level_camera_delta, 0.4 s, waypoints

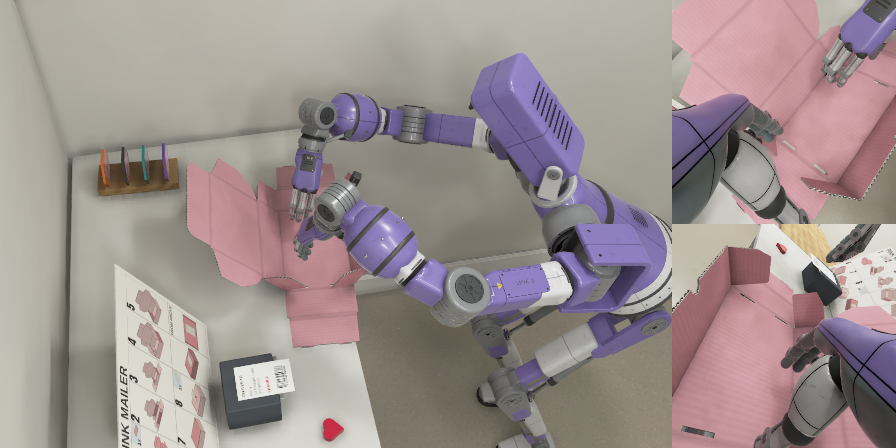R -58 1490 1330, -14 99 -3, -13 -5 -99, 78, tips 16 0 124, 21 90 126, 4 96 125, -12 96 121. L 3 1377 1105, 40 92 6, 87 -36 -33, 96, tips 15 12 123, 21 -106 124, 4 -106 125, -12 -107 122. Base. Camera 1559, 1 76 65, 100 -1 0

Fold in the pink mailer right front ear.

R500483545497532490487t499507500i500498500m500494500r500490500 L503501489501524513500t500500500i500500501m500500500r500500500 B500500500
